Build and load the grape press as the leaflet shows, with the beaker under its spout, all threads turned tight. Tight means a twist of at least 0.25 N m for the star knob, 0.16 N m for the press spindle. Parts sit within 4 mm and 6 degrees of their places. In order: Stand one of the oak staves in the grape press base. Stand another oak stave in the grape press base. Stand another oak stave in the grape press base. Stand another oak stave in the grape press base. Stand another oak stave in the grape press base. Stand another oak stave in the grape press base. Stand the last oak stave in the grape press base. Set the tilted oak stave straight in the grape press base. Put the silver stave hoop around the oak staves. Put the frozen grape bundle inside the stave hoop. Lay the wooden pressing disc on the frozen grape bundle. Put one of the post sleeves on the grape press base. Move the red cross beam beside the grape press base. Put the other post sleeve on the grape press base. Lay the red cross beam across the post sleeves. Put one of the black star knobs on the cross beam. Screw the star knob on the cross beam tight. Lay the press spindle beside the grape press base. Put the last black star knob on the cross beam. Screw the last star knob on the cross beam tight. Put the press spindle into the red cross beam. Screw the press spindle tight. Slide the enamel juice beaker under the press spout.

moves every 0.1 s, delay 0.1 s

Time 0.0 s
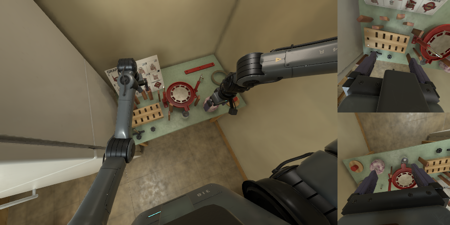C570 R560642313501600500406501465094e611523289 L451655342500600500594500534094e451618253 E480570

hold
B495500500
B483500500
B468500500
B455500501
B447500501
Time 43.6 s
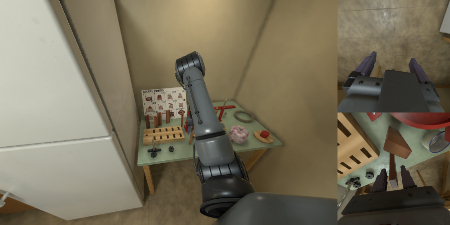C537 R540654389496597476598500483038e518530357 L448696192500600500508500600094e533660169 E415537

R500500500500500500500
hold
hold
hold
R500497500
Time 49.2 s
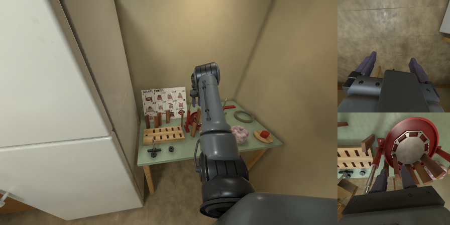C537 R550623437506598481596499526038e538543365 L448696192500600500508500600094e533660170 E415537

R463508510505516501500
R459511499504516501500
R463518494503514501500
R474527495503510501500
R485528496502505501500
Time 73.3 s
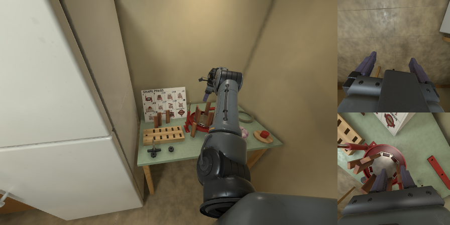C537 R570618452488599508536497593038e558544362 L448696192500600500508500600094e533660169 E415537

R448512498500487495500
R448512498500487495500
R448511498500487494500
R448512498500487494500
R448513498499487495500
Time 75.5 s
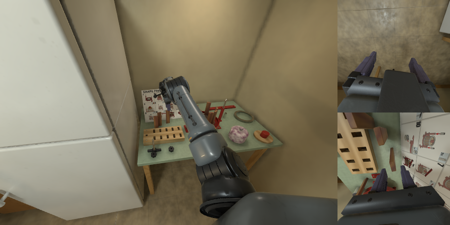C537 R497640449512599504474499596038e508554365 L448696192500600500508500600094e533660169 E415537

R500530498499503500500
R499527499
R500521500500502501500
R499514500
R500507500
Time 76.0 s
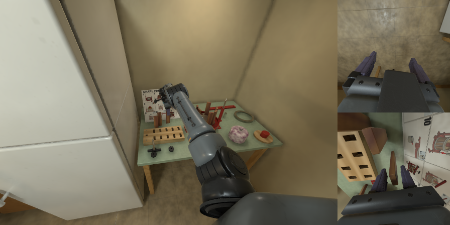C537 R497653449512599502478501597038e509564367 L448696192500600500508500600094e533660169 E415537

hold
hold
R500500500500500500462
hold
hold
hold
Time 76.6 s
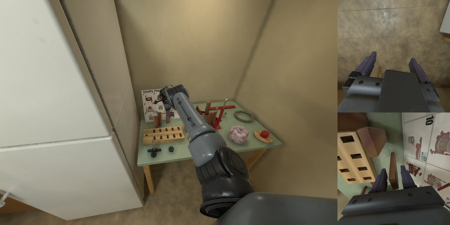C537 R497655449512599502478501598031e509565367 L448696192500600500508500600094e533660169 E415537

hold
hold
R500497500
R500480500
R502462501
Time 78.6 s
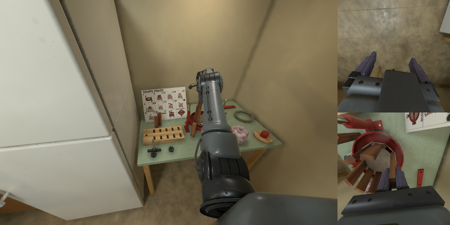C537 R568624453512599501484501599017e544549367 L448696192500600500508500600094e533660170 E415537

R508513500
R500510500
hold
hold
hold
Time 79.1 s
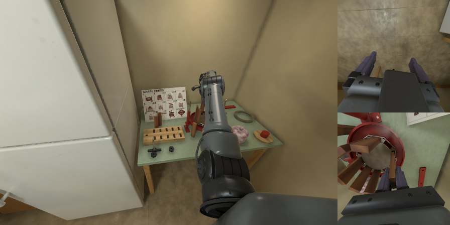C537 R573627453512599501485501599017e547553368 L448696192500600500508500600094e533660169 E415537

R500500500
hold
hold
R501507500500500501500
R501513500
R501515500500500501500
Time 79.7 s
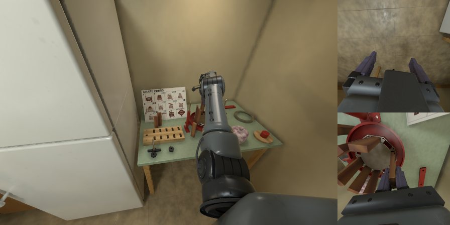C537 R573629453511599501485501599017e548554368 L448696192500600500508500600094e533660169 E415537

R500514501
R500514500
R500513500
R500508501
hold
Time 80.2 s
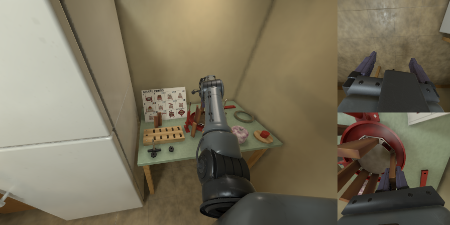C537 R573636453511599501485501599017e548558368 L448696192500600500508500600094e533660169 E415537

hold
R500505499
R500505499501500500521
hold
hold
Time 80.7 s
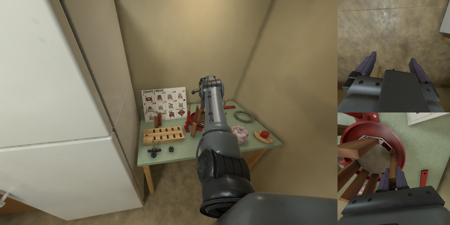C537 R573636453511599501485500599017e548558368 L448696192500600500508500600094e533660169 E415537

hold
hold
R500499501
R500497500
R500482499
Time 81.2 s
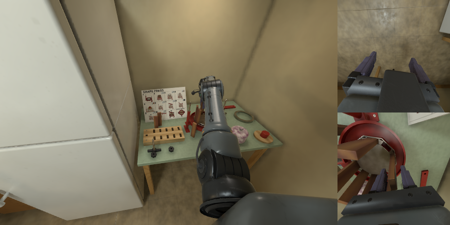C537 R573637453511599502485500599038e548558369 L448696192500600500508500600094e533660169 E415537

R499465500
R490457499
R478461497499499501500
R464480495
R454501493499499502500
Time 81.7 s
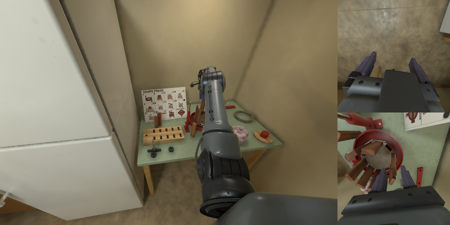C537 R566619452510599502484500599038e546548366 L448696192500600500508500600094e533660169 E415537

R449512492499499502500
R448513492500498502500
R448513493500498502500
R449512493500499502500
R449513493500499502500
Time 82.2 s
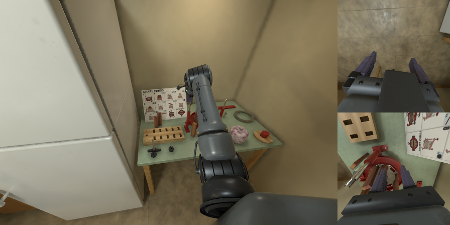C537 R538625448507600501481500598038e530542365 L448696192500600500508500600094e533660169 E415537

R449513493500498502500
R449513493500498502500
R448513493500499503500
R449513493499499503500
R450512493
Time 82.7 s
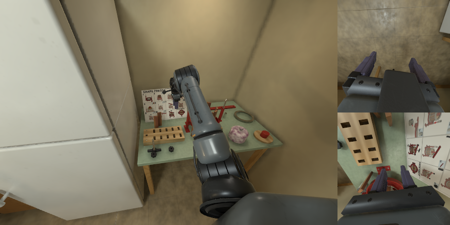C537 R510632444503600501479500598038e517542363 L448696192500600500508500600094e533660169 E415537

R449512493500498502500
R450512494
R458511495500499502500
R467508496
R478506497500499501500
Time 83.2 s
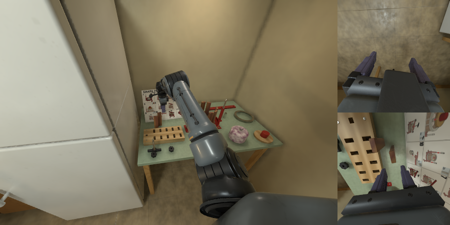C537 R483639441501600500477500597038e505548362 L448696192500600500508500600094e533660169 E415537

R487503498
R493502499
R495501500
hold
R499500500
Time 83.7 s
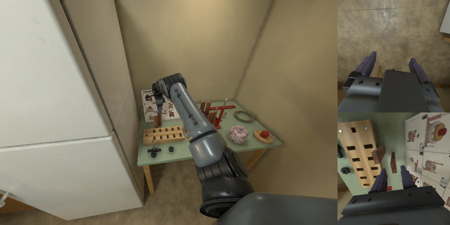C537 R478640440500600500476500597038e504550362 L448696192500600500508500600094e533660169 E415537

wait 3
R499512500
R499524500
R500529499
R499528500
R499521500
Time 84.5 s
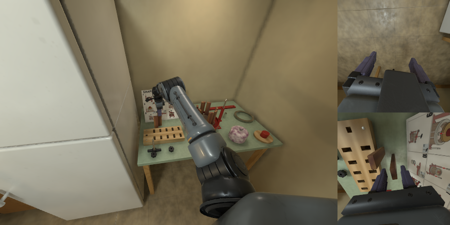C537 R478650440500600500476500597038e503557364 L448696192500600500508500600094e533660169 E415537

R500514500
R500507500
hold
hold
R499500500500501500462
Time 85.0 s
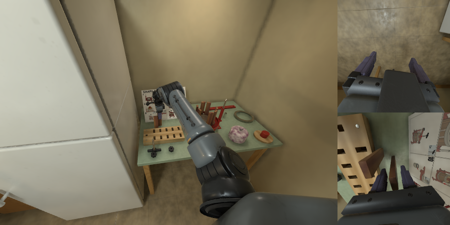C537 R478656440500600500476500597038e503560364 L448696192500600500508500600094e533660169 E415537

hold
R500500500
hold
hold
hold
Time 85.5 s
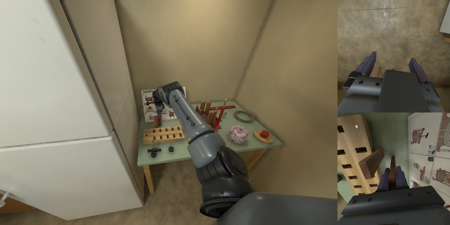C537 R478656440500600500477500597017e503560364 L448696192500600500508500600094e533660169 E415537

R501497500
R504482501500499500500
R511467501500497500500
R525463503500495500500
R539467503499493500500
R545469503499492500500
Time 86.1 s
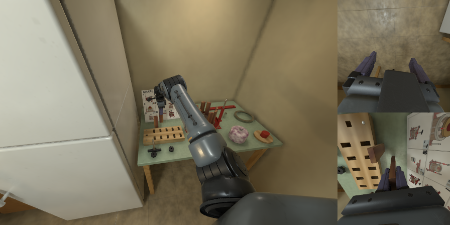C537 R483644441500600501473499596017e505550363 L448696192500600500508500600094e533660169 E415537

R545469503500492500500
R545469504500492500500
R544469504499492499500
R545469504499492499500
R545469504500491500500
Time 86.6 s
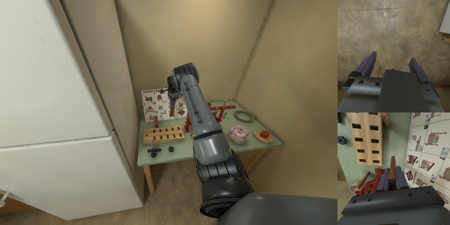C537 R508627443499600500458499591017e516539362 L448696192500600500508500600094e533660170 E415537

R545470504500491500500
R545470504500492499500
R545469504500492499500
R544469504500492500500
R544469504499492500500
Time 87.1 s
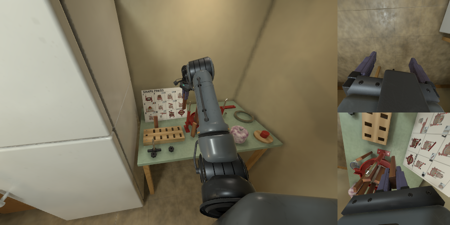C537 R533610445500600501444499583017e531534361 L448696192500600500508500600094e533660170 E415537

R545471505499492500500
R546482505500492500500
R544496504500492499500
R530517502500494499500
R515536501
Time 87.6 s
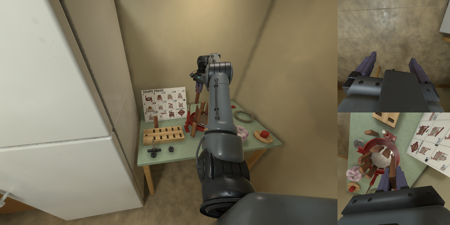C537 R558598447499600500432500573017e549538362 L448696192500600500508500600094e533660170 E415537

R505544501
R501544501
R500541500
R500536500
R500526500
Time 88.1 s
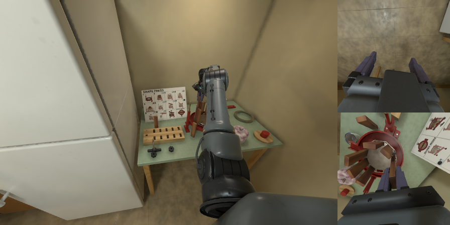C537 R562620448500600500430500572017e547546365 L448696192500600500508500600094e533660169 E415537

R500516500
R500507500
R500502500
hold
hold
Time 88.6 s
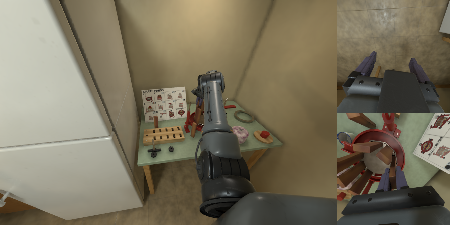C537 R562628448500600500430500572017e546550367 L448696192500600500508500600094e533660169 E415537

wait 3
R499506501500499500500
R499512501
R499515500
R500513500
R500514501
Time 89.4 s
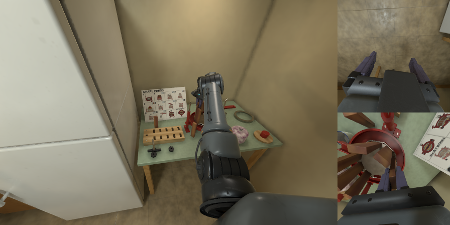C537 R561632448500600500430500571017e546552367 L448696192500600500508500600094e533660169 E415537

R500512501
R500507500
R500507500501500500500
hold
hold
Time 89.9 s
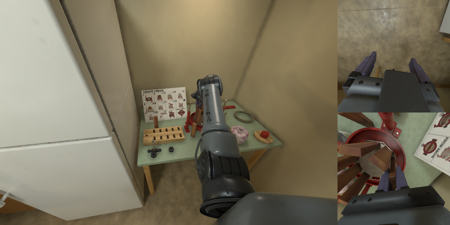C537 R561636448500600500430500571017e545554368 L448696192500600500508500600094e533660169 E415537

R500507499500500500520
hold
hold
hold
hold
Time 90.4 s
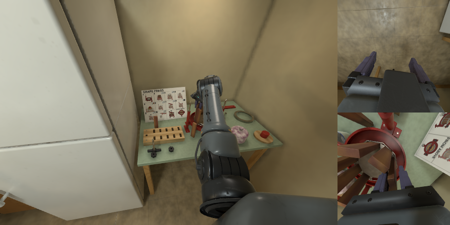C537 R561638448500600500430500571037e546554368 L448696192500600500508500600094e533660169 E415537

hold
R500496501
R500482500
R499466500
R492457499500501500500
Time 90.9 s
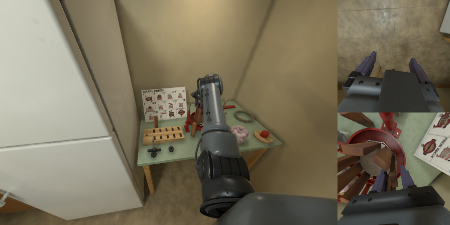C537 R561632448500600500430500571037e546553368 L448696192500600500508500600094e533660170 E415537

R482461496500503500500
R467479492500506500500
R455499489500509500500
R450511488500510500500
R451513488500510500500
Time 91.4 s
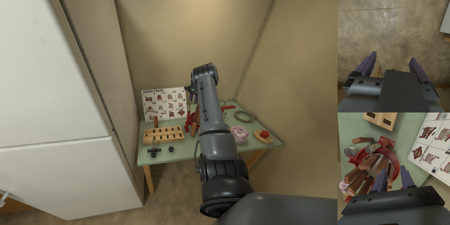C537 R545621444500600501438500578037e536540364 L448696192500600500508500600094e533660169 E415537

R451513489500510501500
R451513489500509501500
R451513489499509500500
R451513489500509500500
R451513489500510501500
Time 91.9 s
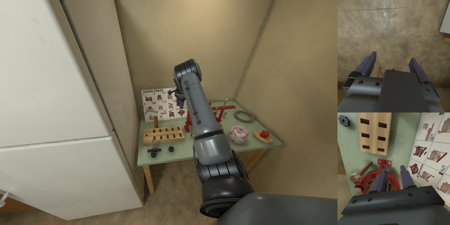C537 R518628438500600500453500588037e517536360 L448696192500600500508500600094e533660169 E415537

R451513489500510500500
R452513489500509500500
R451512489500509500500
R452513489500510500500
R453512490500509501500
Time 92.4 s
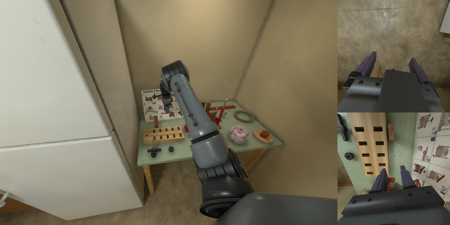C537 R491636432500600500470500595037e504537357 L448696192500600500508500600094e533660169 E415537

R460510491500508501500
R468508493501506500500
R478505495501504500500
R488503497500502500500
R494502499
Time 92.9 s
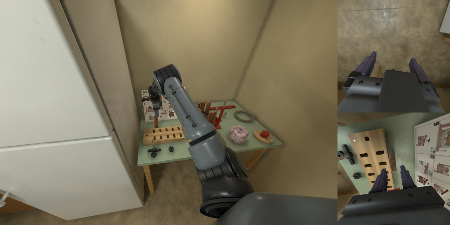C537 R473640428500600501482499598037e497540355 L448696192500600500508500600094e533660169 E415537

R496502500500501500500
R497501500
hold
hold
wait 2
R499512500
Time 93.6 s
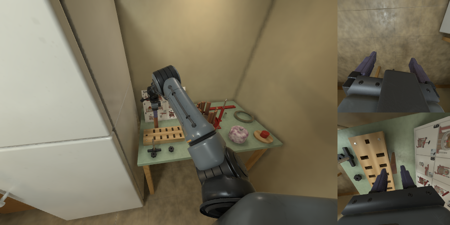C537 R472641428500600500483500599037e496541355 L448696192500600500508500600094e533660169 E415537

R499523500500501500500
R500528500500502500500
R500527500500502501500
R500521500
R499514500
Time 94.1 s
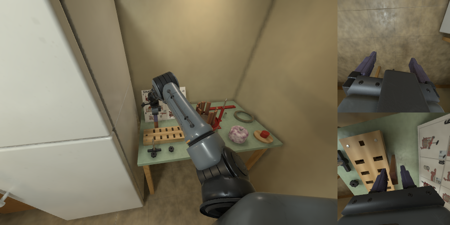C537 R471653428500600500485500599037e495547357 L448696192500600500508500600094e533660169 E415537

R499507500500500500500
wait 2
R500499500500500500463
hold
R500500500
hold
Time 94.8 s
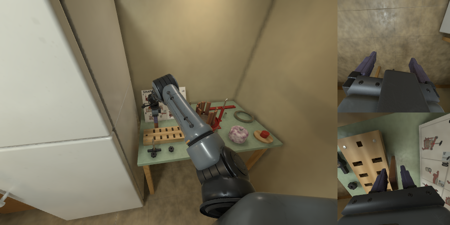C537 R471656428500600500485500599037e495550358 L448696192500600500508500600094e533660169 E415537

hold
hold
hold
hold
R500497500
R500481500
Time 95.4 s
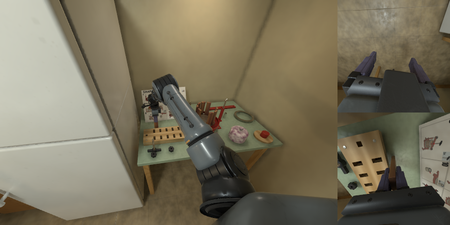C537 R471656428500600500485500599017e495550358 L448696192500600500508500600094e533660169 E415537

R502464500500501500500
R512456500500503500500
R524457498499504500500
R537464496499506500500
R545472495500508499500
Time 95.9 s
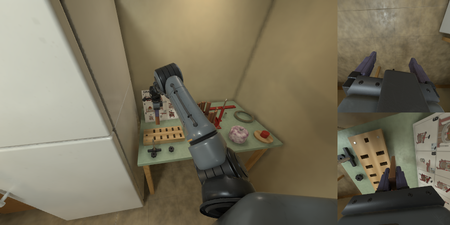C537 R476638427499600500489500599017e499537354 L448696192500600500508500600094e533660169 E415537

R547475495500509499500
R547476495499509499500
R548476495499509500500
R548475495500509500500
R547475495500509499500
